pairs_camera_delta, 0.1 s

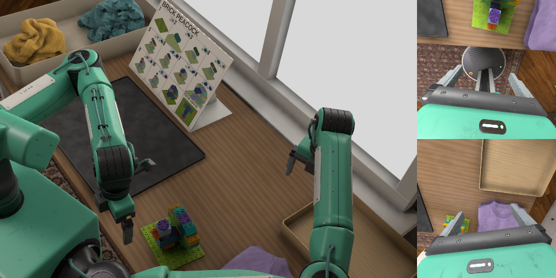R 257 110 1236, -10 68 72, 81 48 -34, 110. L -219 195 1169, -10 68 72, 50 66 -56, 110. Camera 1225, 10 -68 -73

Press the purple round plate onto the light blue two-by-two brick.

done
